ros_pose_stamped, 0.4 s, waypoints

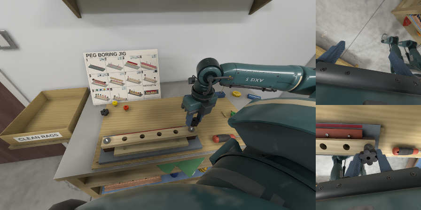R 269 -347 135, 0 0 -100, -21 -98 0, 40. L 271 514 289, 0 0 -100, 0 -100 0, 110. Base. Head -36 42. Camera 97 -49 501, 60 -44 -67, -59 -81 0
right_pose: {position: {x: 0.2687, y: -0.3473, z: 0.1354}, orientation: {x: 0.995, y: -0.104, z: -0.001, w: 0.000}}
right_gripper: {position: 0.0397}
left_pose: {position: {x: 0.2712, y: 0.5136, z: 0.2887}, orientation: {x: 1.000, y: 0.000, z: 0.000, w: 0.000}}
left_gripper: {position: 0.1100}
base: {forward: 0.0000, left: 0.0000, turn_left: 0.000}
head: {pan: -0.626, tilt: 0.731}

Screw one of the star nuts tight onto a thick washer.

right_pose: {position: {x: 0.2691, y: -0.3476, z: 0.1195}, orientation: {x: 0.995, y: -0.105, z: 0.001, w: 0.000}}
right_gripper: {position: 0.0298}
left_pose: {position: {x: 0.2711, y: 0.5136, z: 0.2888}, orientation: {x: 1.000, y: 0.000, z: 0.000, w: 0.000}}
base: {forward: -0.0002, left: -0.0001, turn_left: 0.000}
